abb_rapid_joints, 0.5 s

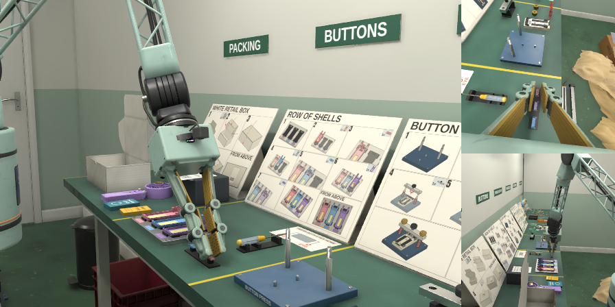R joints 60 51 112 50 -21 -23, 393 -805 840, 1 -56 -83, -100 -1 0, 16. Torso joints 160. Camera -4 -1573 1142, 49 86 -15, 87 -50 0
MoveAbsJ [59.6,51.4,112.0,50.1,-21.3,-22.8], vmax, fine, tool0;
g_MoveTo 16.2;
Set_torso [159.9];

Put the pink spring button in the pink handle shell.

g_MoveTo 0.3;
